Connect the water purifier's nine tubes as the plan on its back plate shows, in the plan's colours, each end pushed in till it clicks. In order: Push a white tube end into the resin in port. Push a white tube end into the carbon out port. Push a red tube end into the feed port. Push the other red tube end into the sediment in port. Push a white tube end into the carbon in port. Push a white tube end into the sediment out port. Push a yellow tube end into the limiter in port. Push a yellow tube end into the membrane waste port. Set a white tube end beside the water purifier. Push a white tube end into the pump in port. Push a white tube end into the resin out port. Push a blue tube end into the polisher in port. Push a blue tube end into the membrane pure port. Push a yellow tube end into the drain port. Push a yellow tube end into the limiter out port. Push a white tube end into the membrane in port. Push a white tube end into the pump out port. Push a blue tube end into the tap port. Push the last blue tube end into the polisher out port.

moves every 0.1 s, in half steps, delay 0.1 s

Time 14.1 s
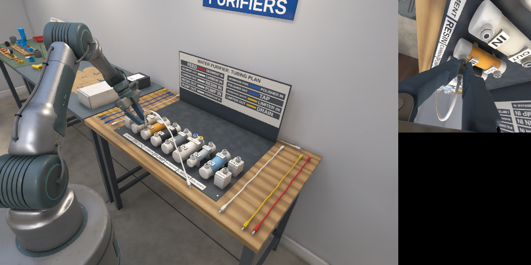C535 R438659497551584483543493590011e405546431

R499526498
R499530498
R499538498
R501534497
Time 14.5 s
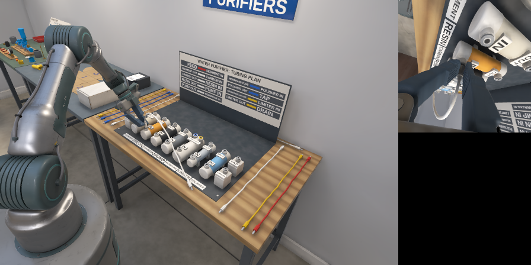C535 R438661497552583482543493590011e405549433

R500528496
R501516497
R501504497
R501496497
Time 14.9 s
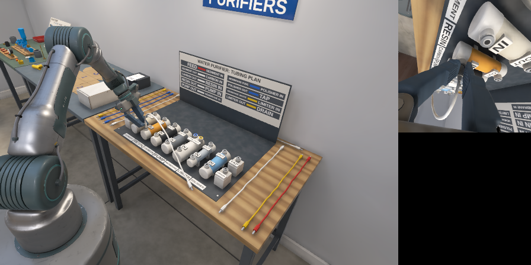C535 R438661497552584482543493590011e405549433

R501492497
R501490497
hold
hold
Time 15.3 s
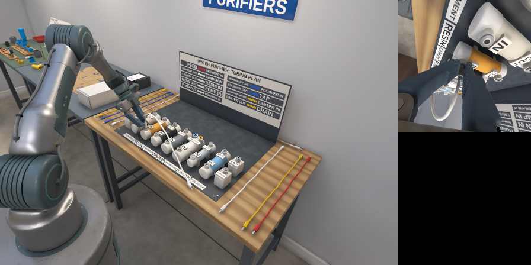C535 R438661497551584483543493590011e405548432

R499490498500500500519
hold
hold
hold
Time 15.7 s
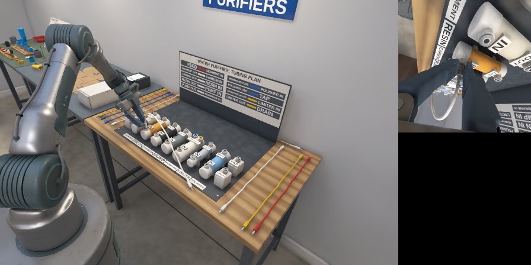C535 R439660497551585483543493590030e405547432

hold
hold
hold
R498496496
R496492502
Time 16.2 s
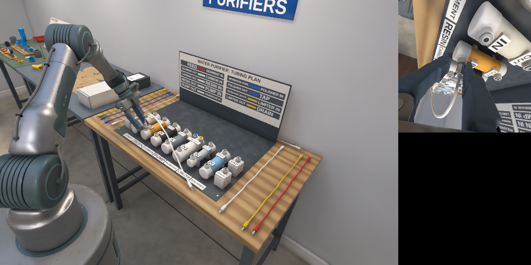C535 R438660497551584483543493590030e405547432

R489484510
R481474516
R473466517
R467454509493490503500
